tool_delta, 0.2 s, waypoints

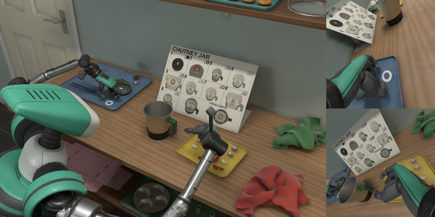R 109 753 916, -66 41 63, 75 28 60, 25, tips 15 19 124, 15 75 125, 7 43 74, -10 40 66, -21 39 60. L -266 856 1274, 1 100 -1, -99 1 14, 27, tips 16 -17 107, 16 -76 108, 6 -44 74, -10 -40 66, -21 -39 60. Base. Camera 878, 0 58 81, 100 0 0

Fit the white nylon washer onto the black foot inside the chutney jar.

R500499500500500500501t500500500m500501499r500499500l500501499 L507501517499500500499t500500500i500500500m500500500r499500500l501500500 B500500500
